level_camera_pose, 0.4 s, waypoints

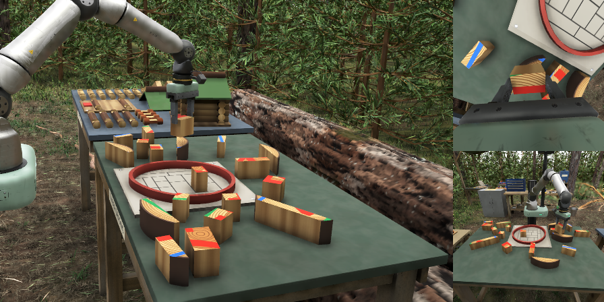R -135 349 1586, 0 100 0, -61 0 -79, 66. Base. Camera 497, 1 28 96, 100 -4 0
R466587646500600500439500421066 B500500500

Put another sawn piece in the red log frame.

R481587613500600500484500401056
